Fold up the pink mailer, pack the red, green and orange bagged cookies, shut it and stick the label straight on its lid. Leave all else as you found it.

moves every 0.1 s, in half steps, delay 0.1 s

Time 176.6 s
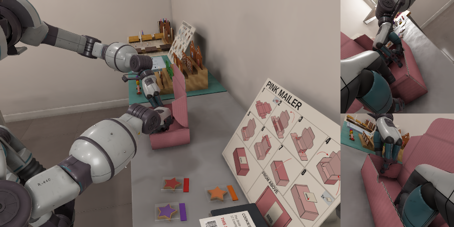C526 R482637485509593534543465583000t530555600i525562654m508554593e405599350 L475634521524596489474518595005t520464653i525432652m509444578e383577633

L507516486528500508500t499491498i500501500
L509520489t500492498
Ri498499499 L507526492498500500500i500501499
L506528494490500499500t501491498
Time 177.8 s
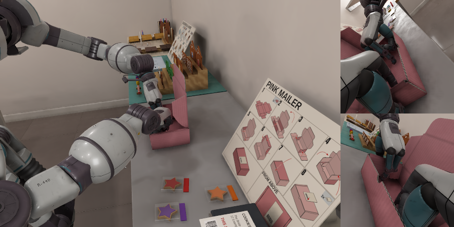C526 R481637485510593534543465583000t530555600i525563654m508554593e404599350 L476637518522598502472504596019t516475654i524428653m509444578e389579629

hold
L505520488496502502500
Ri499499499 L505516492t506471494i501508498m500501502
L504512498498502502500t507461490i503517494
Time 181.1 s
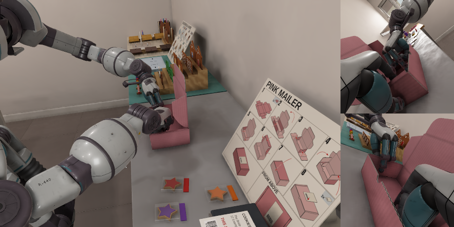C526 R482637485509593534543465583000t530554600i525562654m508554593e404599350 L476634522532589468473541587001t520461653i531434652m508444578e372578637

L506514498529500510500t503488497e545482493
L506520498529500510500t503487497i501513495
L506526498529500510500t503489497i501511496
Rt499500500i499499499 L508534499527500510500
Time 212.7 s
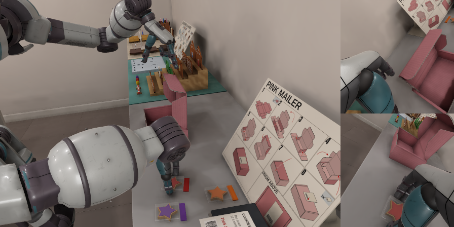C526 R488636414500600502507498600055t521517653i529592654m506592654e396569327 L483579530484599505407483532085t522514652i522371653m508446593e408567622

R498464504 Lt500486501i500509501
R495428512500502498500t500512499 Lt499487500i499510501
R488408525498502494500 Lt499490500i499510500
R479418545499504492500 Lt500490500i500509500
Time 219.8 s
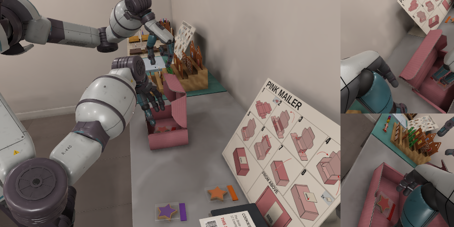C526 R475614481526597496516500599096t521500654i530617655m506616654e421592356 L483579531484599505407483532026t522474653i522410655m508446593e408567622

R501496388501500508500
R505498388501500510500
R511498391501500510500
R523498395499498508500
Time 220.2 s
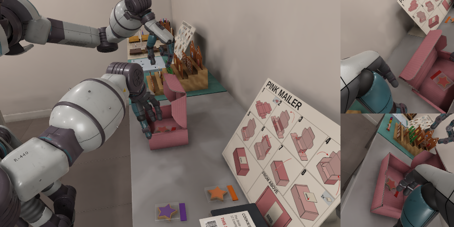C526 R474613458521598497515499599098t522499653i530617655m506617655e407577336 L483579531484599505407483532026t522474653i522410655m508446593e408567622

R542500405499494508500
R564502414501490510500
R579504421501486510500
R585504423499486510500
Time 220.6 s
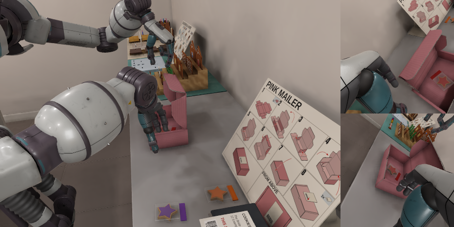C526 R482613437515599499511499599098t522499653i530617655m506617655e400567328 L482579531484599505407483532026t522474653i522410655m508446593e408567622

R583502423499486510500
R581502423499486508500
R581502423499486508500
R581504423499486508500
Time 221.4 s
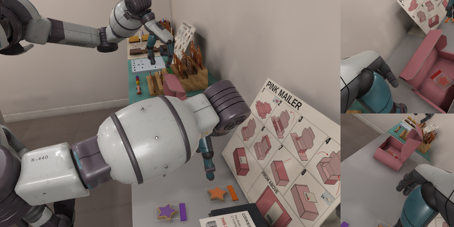C526 R516614404501600504489496599098t522499653i530617655m506617655e419571340 L483579531484599506407483532026t522474653i522410655m508446593e408567622

R506502494496498500500
R498498500496500500500
hold
hold
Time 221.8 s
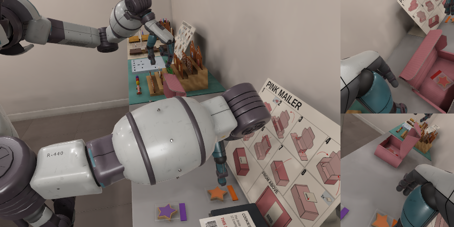C526 R520614400500600503487497599098t522499653i530617655m506617655e423570343 L483579531484599505407483532026t522474653i522410655m508446593e408567622

hold
hold
R502500500
hold
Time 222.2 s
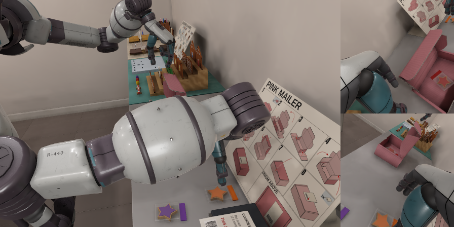C526 R520614400500600502487498599098t522499653i530617655m506617655e423570343 L483579531484599505407483532026t522474653i522410655m508446593e408567622

hold
hold
R500544500t500503500i500497500m500497500
R500584500t500506500i500494500m500493500
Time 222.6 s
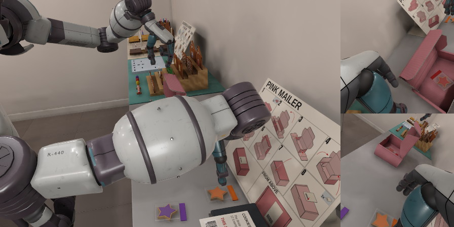C526 R521616400500600502487498599097t522499653i530617655m506617655e423571343 L483578531484599505407483532026t522474653i522410655m508446593e408567622

R500598500t500509500i500491500m500490500
R502578498t500504500i500496500m500495500
R500556500t500504500i500496500m500496500
R498538502i500499500m500499500
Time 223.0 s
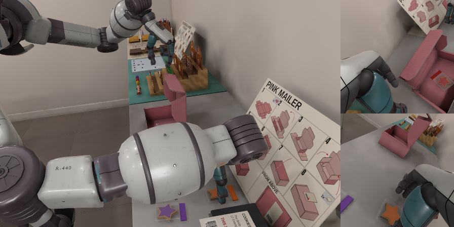C526 R521634400499600503487497599082t522506653i530609655m506609655e422578347 L483579531484599505407483532026t522474653i522410655m508446593e408567622

R498516500t500510500i500494500m500496500
R500506500t500501500i500498500m500499500
R500504500t500505500i500497500m500498500
Rt500499500i500501500m500501500
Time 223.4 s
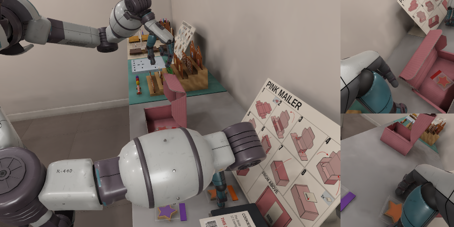C526 R520636400500600502487498599075t522510653i530605655m506606655e422578347 L483579531484599505407483532026t522474653i522410655m508446593e408567622

Rt500501500i500499500m500498500
Rt500504500i500496500m500495500
hold
Ri500496500m500495500
Rt500505500i500495500m500495500
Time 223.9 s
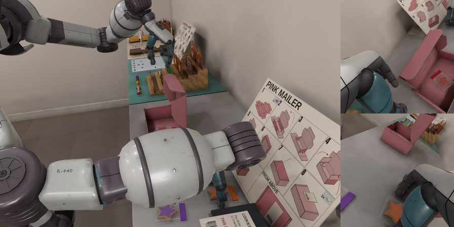C526 R520636400500600502487498599071t522510653i530602655m506602655e422578347 L483579531484599505407483532026t522474653i522410655m508446593e408567622

Ri500495500m500495500
Rt500505500i500495500m500495500
Rt500505500i500495500m500495500
Rt500506500i500495500m500495500
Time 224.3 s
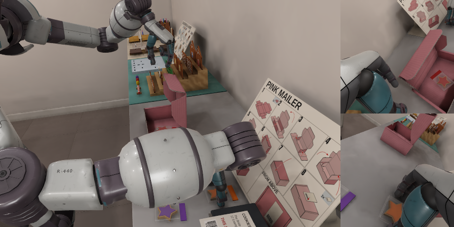C526 R520636400500600502487498599063t522512653i530596655m506596655e422578347 L483579531484599505407483532026t522474653i522410655m508446593e408567622

Ri500494500m500495500
Rt500506500i500494500m500495500
Rt500502500i500499500m500499500
Rt500506500i500498499m500499499
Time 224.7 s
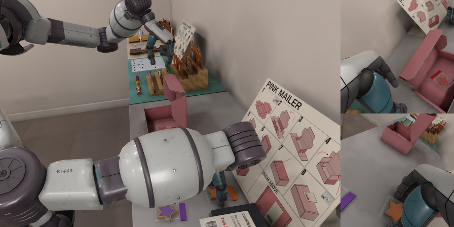C526 R520636400500600502487498599057t522513653i530591655m506590655e422578347 L483579531484599505407483532026t522474653i522410655m508446593e408567622

Rt500510500i500496499m500499499
Rt500513499i500494499m500497499
hold
Rt501513499i500493499m500496499
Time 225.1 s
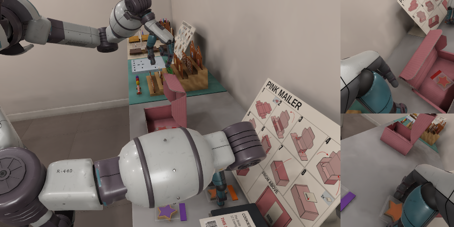C526 R520636400500600502487498599054t521515653i530590655m506591654e422578347 L483579531484599505407483532026t522474653i522410655m508446593e408567622

Rt501513499i500492499m500495499
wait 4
R500488500
R498470502
R489442511500502498500e489474477
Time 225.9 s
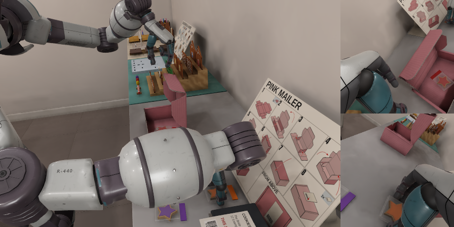C526 R520634400500600502487498599053t521516653i530589655m506589654e422578346 L483579531484599505407483532026t522474653i522410655m508446593e408567622

R474422524500506496500
R464418534500510494500
R455432541500510494500
R446458553500510494500
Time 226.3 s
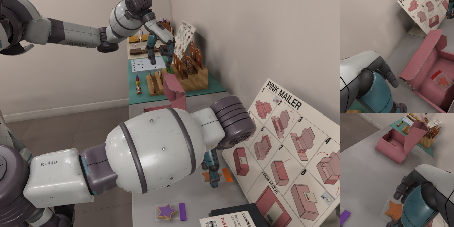C526 R516621404503600501491499600053t521516653i530589655m506589654e418573340 L483579531484599505407483532026t522474653i522410655m508446593e408567622

R434482562500512494500
R427494567502512494500
R427492569502512494500
R427494569500512494500e466482474
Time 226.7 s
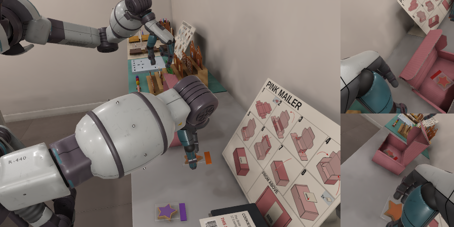C526 R503615417508600500499500600053t521516653i530589655m506589654e409570333 L483579531484599505407483532026t522474653i522410655m508446593e408567622

R427494569500510494500
R427494569501510492500
R427496569501512492500
R427492569502512494500
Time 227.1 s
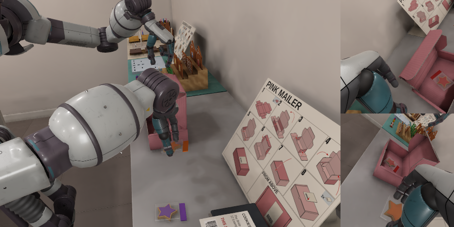C526 R486613434514599498509501600053t521516653i530589655m506589654e401566328 L483579531484599505407483532026t522474653i522410655m508446593e408567622

R432494564502510494500
R457496539500506496500
hold
hold
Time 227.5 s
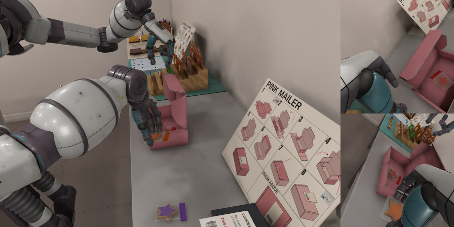C526 R474612444518598497516500599053t521516653i530589655m506589654e400567328 L483579531484599505407483532026t522474653i522410655m508446593e408567622

hold
R497502544500500498500
R494502590500500494500
R495504614498500494500
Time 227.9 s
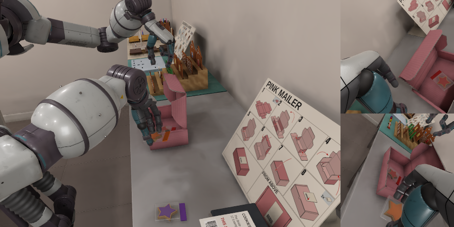C526 R474612447518598497516500599053t521516653i530589655m506589654e402570329 L483578530484599506407483532026t522474653i522410655m508446593e408567622

R497504612498500494500
R499506608499500492500
R503506604499500492500
R513506605501500492500
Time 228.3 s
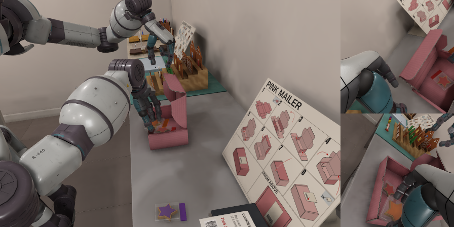C526 R474613474523597496516500599053t521516653i530589655m506589654e419589352 L483579531484599505407483532026t522474653i522410655m508446593e408567622

R521512600501500492500
R521530576500500496500
R515546549500500502500
R507550522502500506500
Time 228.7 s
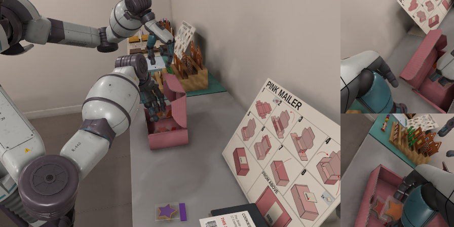C526 R478616491526596496516500599053t521516653i530589655m506589654e426596365 L483579531484599506407483532026t522474653i522410655m508446593e408567622

R503544508503500508500
R502540502503500510500
R502540504503500512500
R502536504503500512500
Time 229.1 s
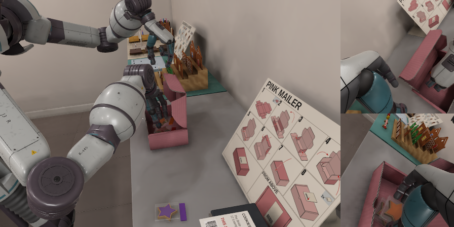C526 R479626494520598497516500599053t521516653i530589655m506589654e425600369 L483579530484599505407483532026t522474653i522410655m508446593e408567622

R502528500503500512500
R502516498
R500506498
hold
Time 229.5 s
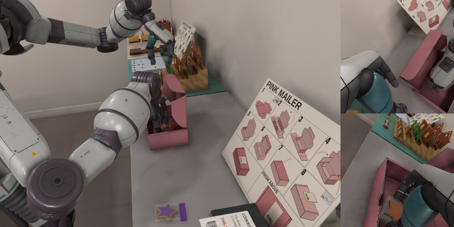C526 R479632495512599499516499599053t521516653i530589655m506590654e424601370 L483579531484599505407483532026t522474653i522410655m508446593e408567622

hold
R500502500498500500500t501509499i500495499m500498500
Rt500503500i500498500m500499500
Rt500499500i500501500m500501500
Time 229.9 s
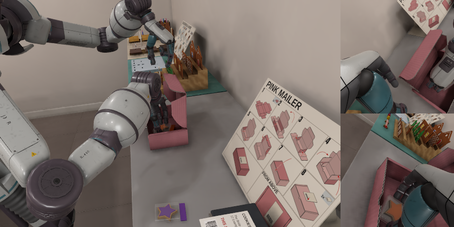C526 R479632495512599498516500599053t522516653i530590655m506590655e424601370 L483579531484599505407483532026t522474653i522410655m508446593e408567622

hold
Rt500499500i500501500
Ri500501500m500501500
Rt500498500i500503500m500503500
Rt500496500i500507500m500508500
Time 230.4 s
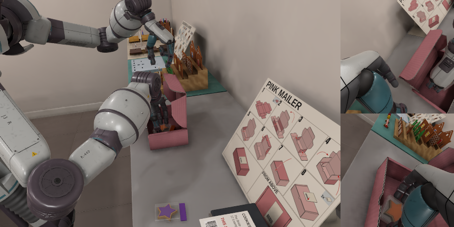C526 R479632495512599498516500599058t521513653i530592655m506591655e424601370 L483579531484599505407483532026t522474653i522410655m508446593e408567622

Rt500497500i500508500m500508500
Rt500500499
Rt500503500
Rt500504500
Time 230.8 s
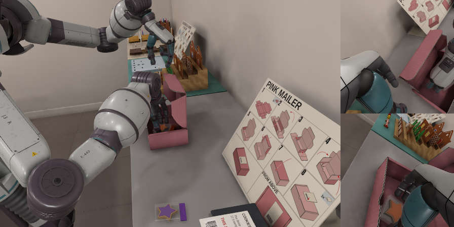C526 R479632495512599498516500599068t521511653i530599655m506600655e424601370 L483579531484599505407483532026t522474653i522410655m508446593e408567622

hold
Rt500503500
hold
hold
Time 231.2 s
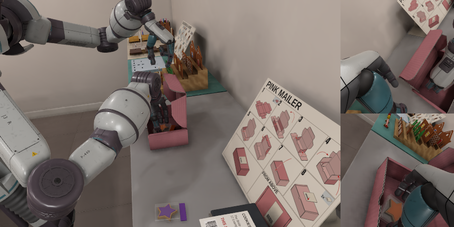C526 R479632495512599498516500599065t522514653i530600655m506600655e424601370 L483579531484599505407483532026t522474653i522410655m508446593e408567622

hold
hold
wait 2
R496454496497500486500t500497500i500503500m500504500
R493412487496500472500t500493500i500507500m500507500
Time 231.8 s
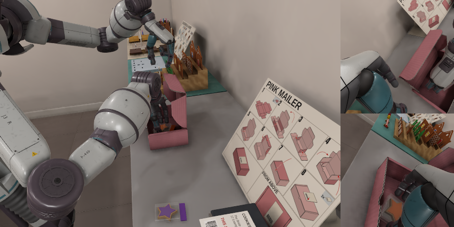C526 R478629494516599497516500599065t522515653i530601655m506601655e425601369 L483579531484599505407483532026t522474653i522410655m508446593e408567622

R486406463497500478500t500490500i500510500m500510500
R478434434499500492500t500489500i500511500m500511500
R476460410500500502500t500489500i500510500m500510500
R477480398502500506500m500507500
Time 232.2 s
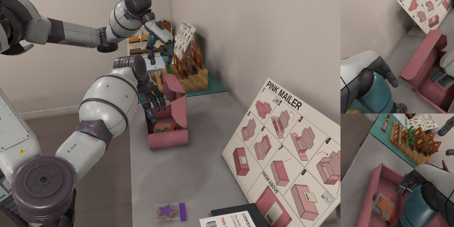C526 R476614485527596496516500599087t521505653i530612655m506612655e424594362 L483579531484599505407483532026t522474653i522410655m508446593e408567622

R489492391501500508500
R499496388499500508500
R505498388499500510500
R507498390501502510500
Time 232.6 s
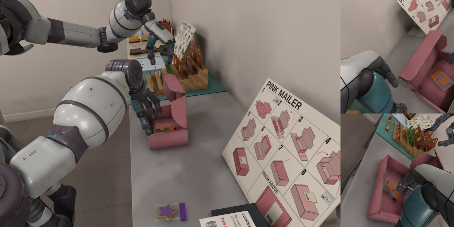C526 R473612462522598497516500599098t521499653i530617655m506617655e412582341 L483579531484599505407483532026t522474653i522410655m508446593e408567622

R509498396501508508500e440420430
R508500404502518506500
R508502414504528504500
R507502420504534502500
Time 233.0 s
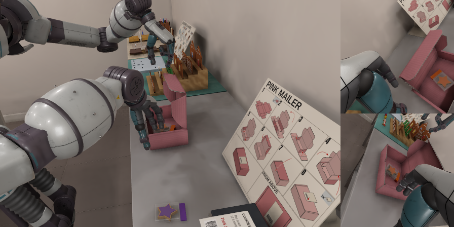C526 R475612440517599497525499597098t521499653i530617655m506617655e398565326 L483579531484599505407483532026t522474653i522410655m508446593e408567622

R509500422504536502500
R511502423504538502500
R509502424502538502500
R509502424502538502500
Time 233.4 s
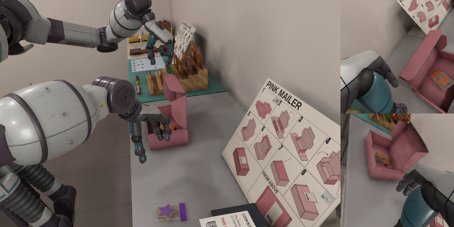C526 R477612424513599496550497586098t521499653i530617655m506617655e387549317 L483579531484599505407483532026t522474653i522410655m508446593e408567622

R509502422504538500500
R509502422504538500500
R509502422504538502500
R509502422504538502500
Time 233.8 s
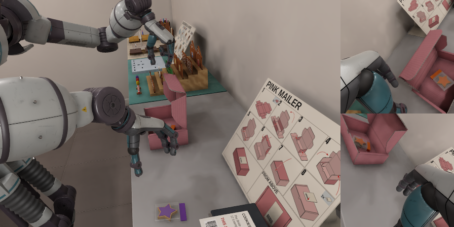C526 R478612407511599495573495569098t521499653i530617655m506617655e379530313 L483579531484599505407483532026t522474653i522410655m508446593e408567622

R509502422502538500500
R509502424502538502500
R509502424504538502500
R509500422504538502500
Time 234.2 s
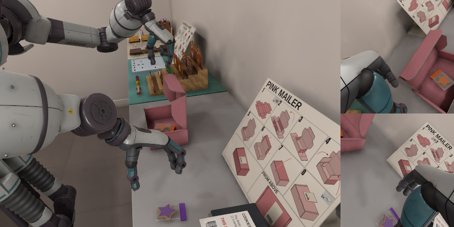C526 R480613389507600496591495542098t521499653i530617655m506617655e373512312 L483579531484599505407483532026t522474653i522410655m508446593e408567622

R509500422502536502500
R509502422502536502500
R509502422502538500500
R509502422502538500500
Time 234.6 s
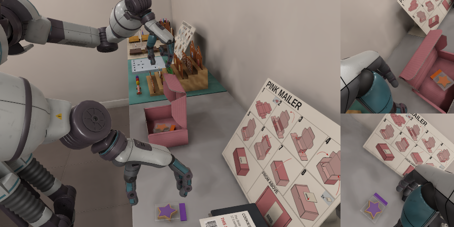C526 R482613374505600497598496519098t521499653i530617655m506617655e371506313 L483579531484599505407483532026t522474653i522410655m508446593e408567622

R509502424504538502500
R509502424504538502500
R509500424502538502500
R509502428502536502500e490502497
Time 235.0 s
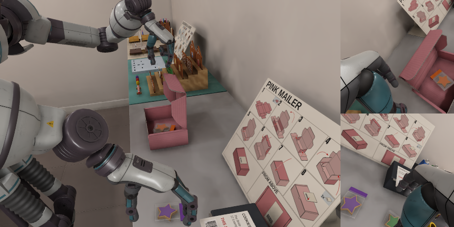C526 R484613358503600499599497490098t521499653i530617655m506617655e368503313 L483579531484599505407483532026t522474653i522410655m508446593e408567622

R505502454502522502500e492506497
hold
R498500500498500500500
R500498502
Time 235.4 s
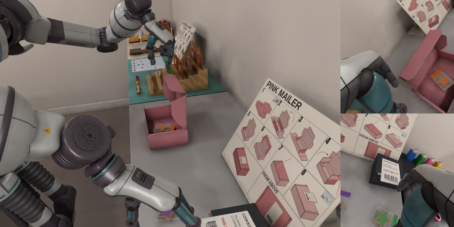C526 R485614350502600500597498477098t521499653i530617655m506617655e366503313 L483579531484599505407483532026t522474653i522410655m508446593e408567622

hold
R500508500t500502500i500499500m500499500
R492542499500498500500t500506500i500496500m500495500
R486576499500496500500t500509500i500493500m500492500
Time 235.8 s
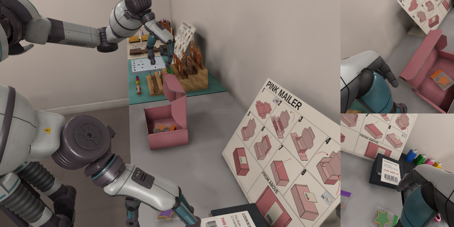C526 R485615350502600500597498477096t521500653i530616655m506617655e367504313 L483579531484599505407483532026t522474653i522410655m508446593e408567622

R490586497t500505500i500490500m500490500
R500576498t500505500i500496500m500495500
R506556500t500504500i500496500m500496500
R508538499t500507501
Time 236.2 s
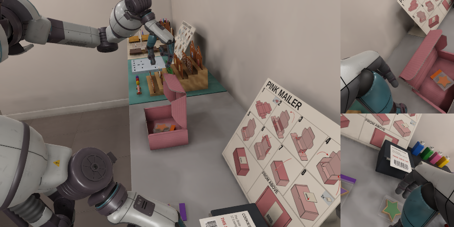C526 R483632349502600500598498479080t522507653i530607655m506607655e370513312 L483579531484599505407483532026t522474653i522410655m508446593e408567622

R506520500t500501500i499500500
R502512500t500502500i500499500
Rt500508500i500495500m500497500
Rt500501500i500500499m500499500
